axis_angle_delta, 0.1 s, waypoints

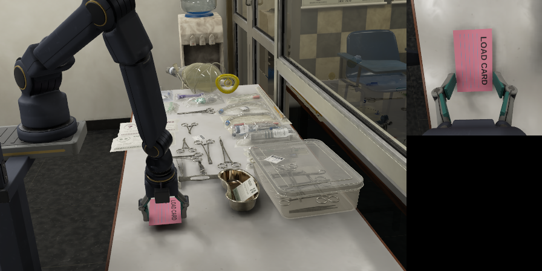R 363 -63 28, 0 34 -94, 100 -1 0, 76. Camera 392 -1060 601, 7 93 -36, 100 -9 -4

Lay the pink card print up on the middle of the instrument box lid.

position: 2.3 0.8 4.0; rotation: 0.00 0.00 -1.00 7.0; gripper: 7.5
